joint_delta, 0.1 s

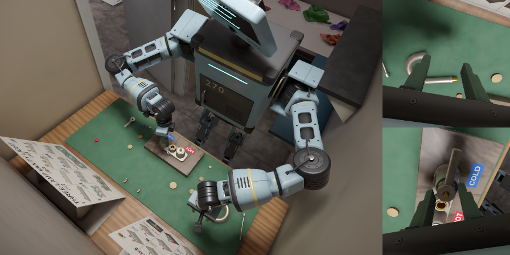R joints 78 43 -86 128 68 -91 149, 325 -152 120, 1 0 -100, -90 -43 -1, 37. L joints 110 30 -118 85 99 -67 -125, 522 186 144, 1 0 -100, 4 -100 0, 50. Torso joints 498. Base. Camera 785 244 1058, -51 -29 -81, -57 82 7

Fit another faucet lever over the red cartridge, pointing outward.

R506502506505511494501506 L499499500499500500500500 B500500500
